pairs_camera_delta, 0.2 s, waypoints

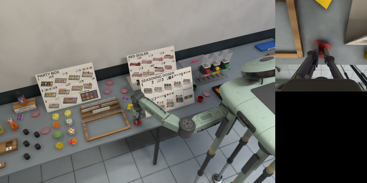R -1 207 1590, -1 69 72, 93 -25 25, 14. Base. Camera 2107, 0 -69 -72

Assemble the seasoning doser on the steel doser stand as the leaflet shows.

position x=+0 y=-16 z=-17 grip=-2 | base forward=+0 left=+0 turn_left=+0.0
